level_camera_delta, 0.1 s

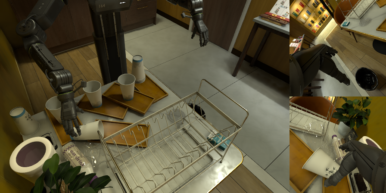R -277 637 467, 21 98 2, 9 0 -100, 81, tips 13 -20 98, 17 95 102, 3 99 100, -11 99 97, -24 96 79. L 313 550 1004, 0 100 0, -41 0 91, 81, tips 13 10 103, 18 -89 104, 3 -89 105, -11 -90 102, -24 -88 86. Base. Camera 1509, 0 71 70, 100 0 0

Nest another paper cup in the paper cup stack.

R500503500t500502501i500500499m501497501r500498501l500498502 L500500500500500500500
